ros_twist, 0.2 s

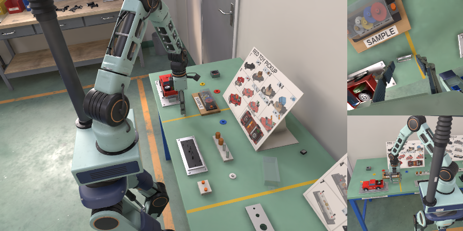R 328 336 46, 1 -1 -100, -13 -99 1, 72. Base. Camera 148 -687 835, 10 77 -63, 98 -20 -9

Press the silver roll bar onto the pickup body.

twist: {linear: {x: 0.000, y: 0.000, z: 0.000}, angular: {x: 0.00, y: 0.00, z: 0.00}}
gripper: {position: 0.032}
cmd_vel: {linear: {x: 0.000, y: 0.000}, angular: {z: 0.00}}
